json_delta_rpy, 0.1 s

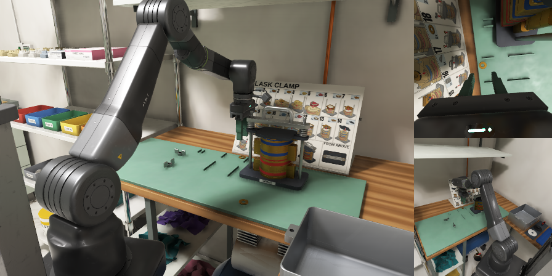R 630 -266 99, -1 0 -100, -95 32 1, 39. Base. Camera -401 -358 448, 92 20 -33, 20 -98 -2

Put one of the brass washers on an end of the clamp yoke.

{"arm": {"position": {"x": -0.1, "y": -0.5, "z": -9.1}}}
